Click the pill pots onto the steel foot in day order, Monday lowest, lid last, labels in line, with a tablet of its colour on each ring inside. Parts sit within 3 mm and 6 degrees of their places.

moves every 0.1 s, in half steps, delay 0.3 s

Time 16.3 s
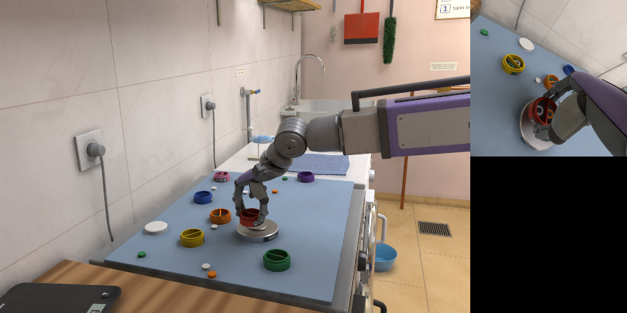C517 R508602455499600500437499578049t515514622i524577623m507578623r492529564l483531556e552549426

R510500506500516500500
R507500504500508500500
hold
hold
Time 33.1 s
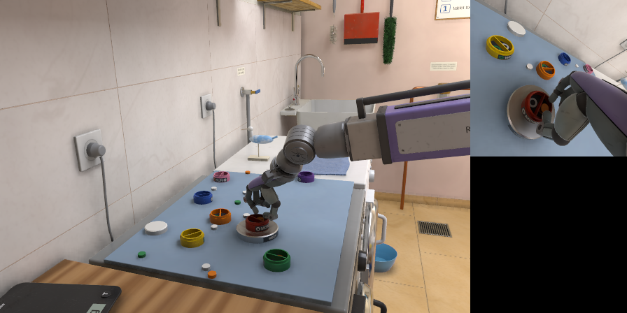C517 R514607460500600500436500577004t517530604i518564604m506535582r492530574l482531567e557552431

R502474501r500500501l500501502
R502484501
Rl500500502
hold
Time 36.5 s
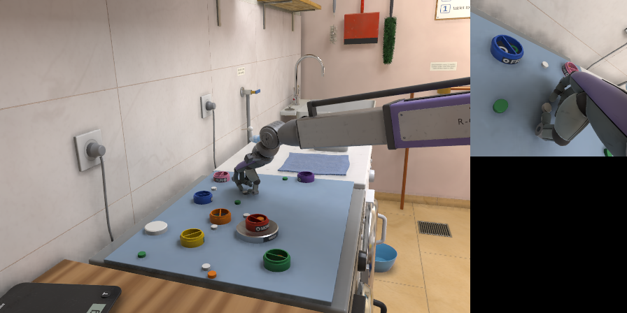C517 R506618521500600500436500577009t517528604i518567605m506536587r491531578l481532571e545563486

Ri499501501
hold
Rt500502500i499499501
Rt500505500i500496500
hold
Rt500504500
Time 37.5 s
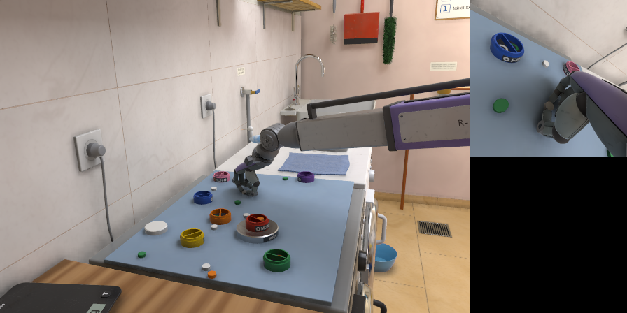C517 R506618522499600500436499577002t517533604i518564604m506536587r491531578l481532571e545563486

R504502498m500499496r500499496l501500497
R504498498t500501499i500497499m500498496
R503490495m500498496r500499496l501499497
R504480486m500499496r500499496l501500497
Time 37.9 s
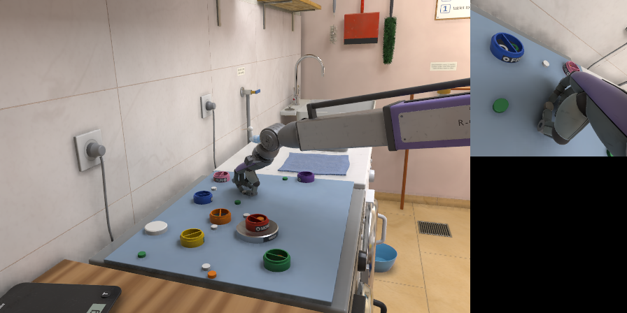C517 R506618522499600500436499577003t517533604i518564604m506536585r491531577l482532569e545563486

R502472473
R504470451r500500497
R505470430l501500499
R506474413m500499499r500500498
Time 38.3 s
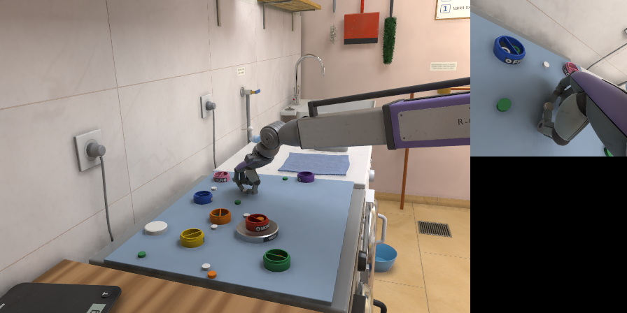C517 R506615519500600500436500577000t517533604i518562604m507534580r492530573l482532565e546560483

R507476404500498500500
R507476399
R507478399
R507480399
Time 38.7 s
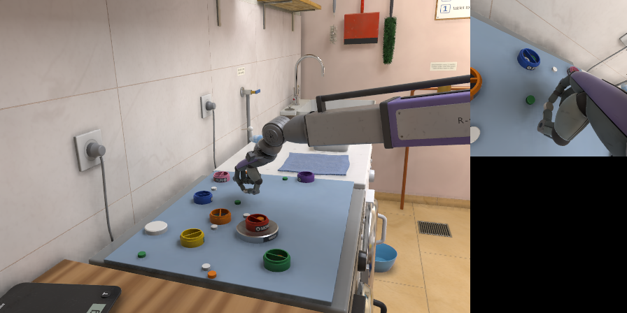C517 R507610501500600500435499576000t517533604i518562604m507534579r492530571l482531564e548555467

R506482401
R506486401
R508492402
R507498411498498499500
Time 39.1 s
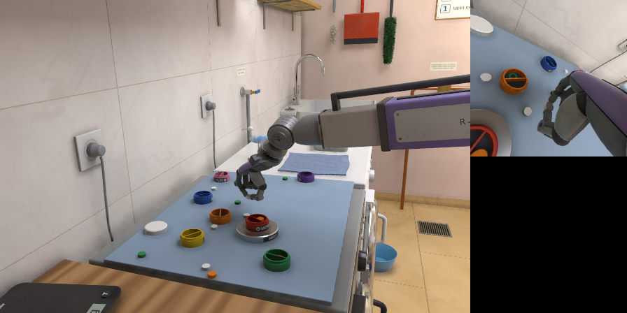C517 R508605479499600501435499576000t517533604i518562604m507534579r492530571l482531564e551551448

R504502423
R504502447
R504502467
R502500485t500502499
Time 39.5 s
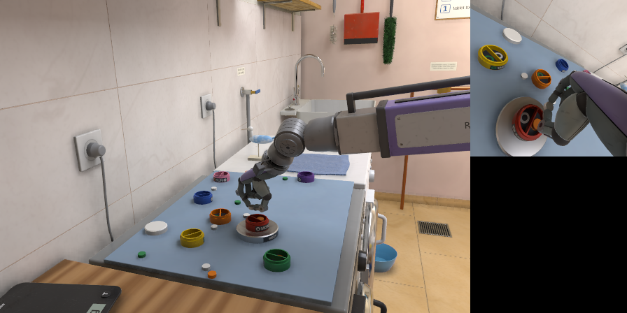C517 R509605460500600500435500576000t517533604i518562604m507534579r492530571l482531564e553551432

hold
hold
hold
R502502501
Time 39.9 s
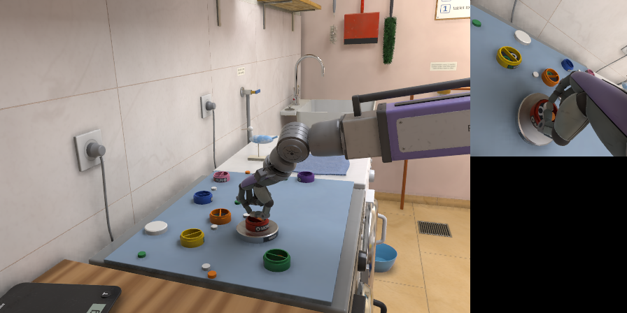C517 R509605455500600500435500576000t517533604i518562604m507534579r492530571l482531564e553551428

R502506501
R502510501
R502510501
R502508501
R503504499
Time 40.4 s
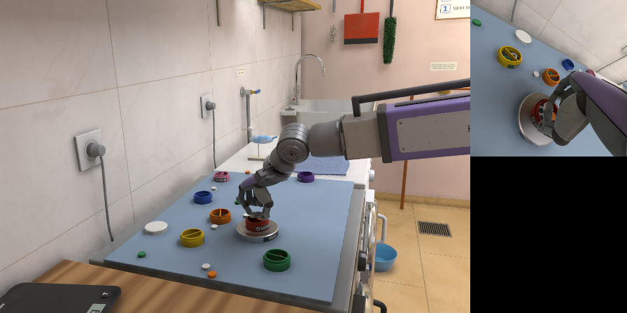C517 R509606455500600500435500576000t517534604i518562604m507534579r492530571l482531564e553552428

hold
R502500501
hold
hold
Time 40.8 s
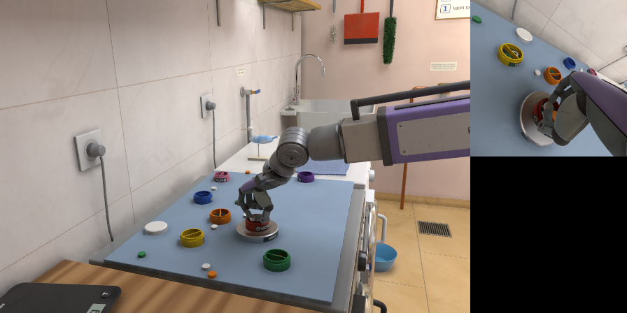C517 R509608455500600500435500576000t517534604i518562604m507534579r492530571l482531564e553553428

Rt501502499
Rt500501500i500499500
Rt500499500i500501500r500500501l500500501
Rr500500501l500500501
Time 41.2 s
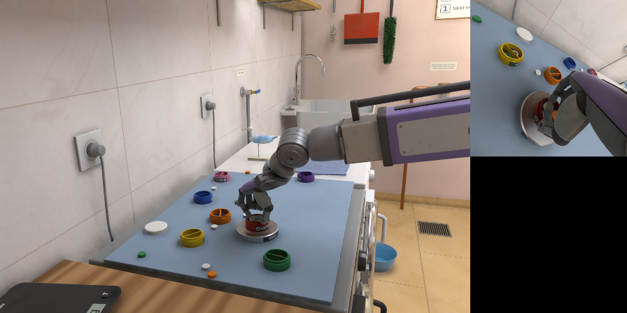C517 R509608455500600500435500576000t517534604i518562604m507534579r492530571l482531564e553553428

Rt500499500i500501500r500500499l501500500
Rt500498500i500501500r500500499l500500499
R502496501i500501500
R502490501m500500501r500500501l500500501
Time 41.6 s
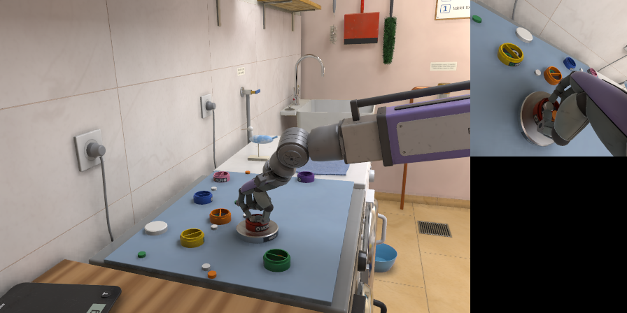C517 R509608455500600500435500576001t517532604i518564604m507534579r492530572l482531564e553553428

R503484499t500499500m500501503r500501503l500500504
R503474499
R502468501m500501503r499501503l500500504
R502470501m500501503r499501503l500501502
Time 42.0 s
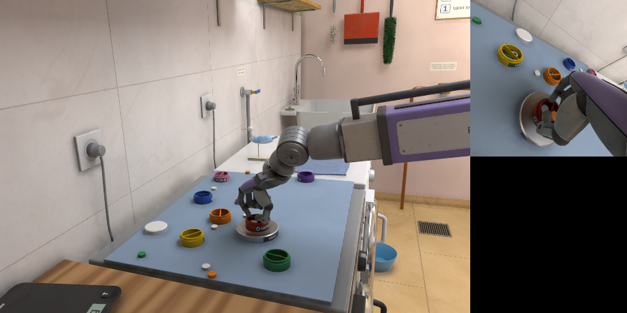C517 R509607455500600500435500576004t517531604i518565604m507534580r492530573l482531565e553552428

R502478501m500501503l500501502
Rm500501503r500500502l501501502
Rm499501503r500500501
hold
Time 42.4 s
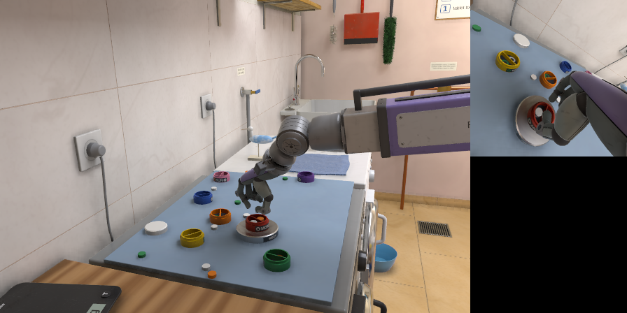C517 R509601455500600500435500576005t517530604i518565604m507535584r491531577l482532569e553547428

Rm500501501l500500501
Ri500501501
Rt500497504i499505506m500502504
Rt501487512i498517513m498513520
Rt500474517i500528514m498533533
Rt498467513i503531507m499559530
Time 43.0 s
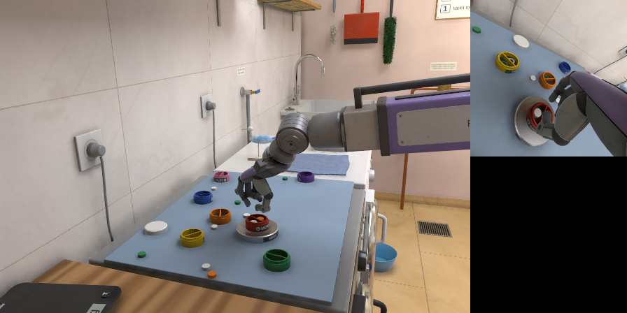C517 R509601455500600500435500576007t517530605i518567607m506537587r491531578l482532570e553547428

Rt499474506i505521501m500549516
Rt500484501i506510499m502532503
Rt500493500m502516499
Rt498497500i502501500
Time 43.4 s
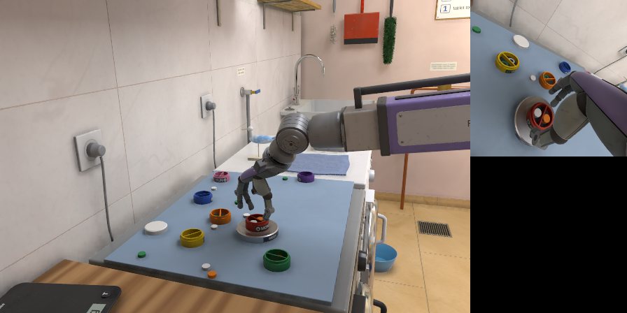C517 R509601455500600500435500576083t517497622i520600619m504589624r491531578l482532570e553547428

Rt498502500i501499501m501497500
R499496506500496500500t499506500i500496502m500491500
R493494512500490500500t499509500i500493502m500488500
R483492520500484500500t500510500i500491503m500489500
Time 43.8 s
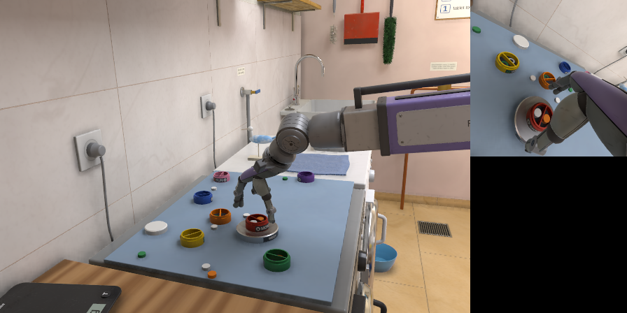C517 R509601455500600500435500576093t516490622i524603619m506603623r491531578l482532570e553547428

R476492528499476502500t500511500i500490502m500495500
R470490533499468502500t500507500i500492502m500496500
R465490539500464500500t500503500i500497501
R462494540500464500500t500502500i500497501
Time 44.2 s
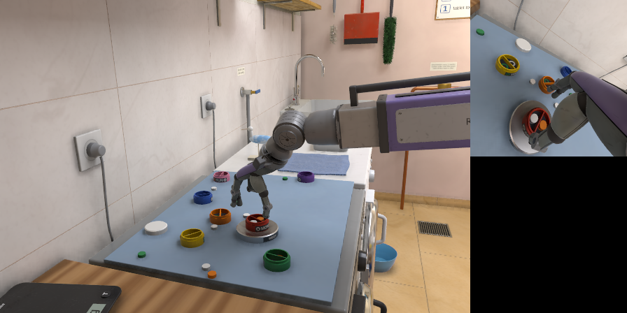C517 R505599459500600500426500567075t515502622i524593622m506590623r491531578l482532570e551546433

R462500543499464502500i500498500
R462510543501462503500t500506500i500496501m500496500r500500499
R463518541502462501500t500499500i500501500m500499500r500500499
R468522537502468501500t500504500i500501500m500498500
